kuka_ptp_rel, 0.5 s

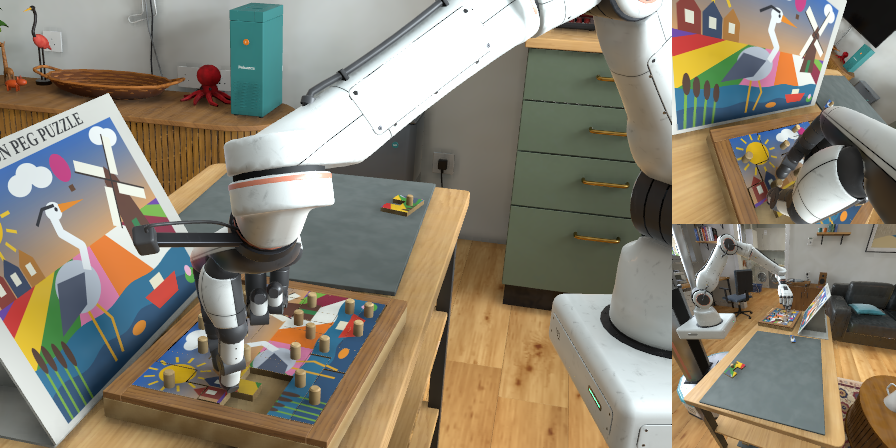R joints -30 30 89 -63 89 92, 628 176 817, 0 0 -100, 29 -96 0, 4, tips 21 48 177, 22 85 178, 9 61 101, -14 59 89, -30 56 81. Torso joints 364. Base. Camera 555 983 1301, -5 -93 -37, -100 4 3

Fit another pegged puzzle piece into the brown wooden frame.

PTP_REL {A1 0.06, A2 -1.15, A3 0.14, A4 -0.37, A5 0.67, A6 -0.62}
GRIP(3.4)
SET_middle({middle_x -1.0, middle_y 0.6, middle_z 2.8})
SET_ring({ring_x 0.1, ring_y -0.8, ring_z 3.8})
SET_little({little_x -0.5, little_y 0.1, little_z 2.3})
